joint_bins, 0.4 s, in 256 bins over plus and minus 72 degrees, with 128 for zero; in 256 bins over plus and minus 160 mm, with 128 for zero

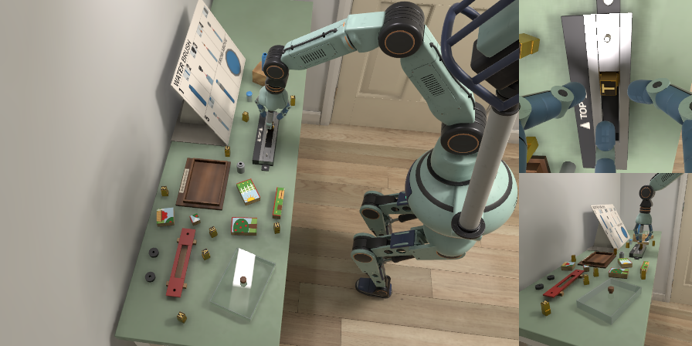R joints -2 24 92 -3 49 -154, 526 13 73, 8 -3 -100, -92 37 -8, 39, tips 0 -27 147, 26 15 147, -21 12 146. Torso joints 187. Base. Camera 251 1000 1243, 17 -54 -82, -95 -30 0

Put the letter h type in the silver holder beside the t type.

115 105 158 127 93 144 79 128 128 128 126 127 128 128 128 128 128 128 128 128
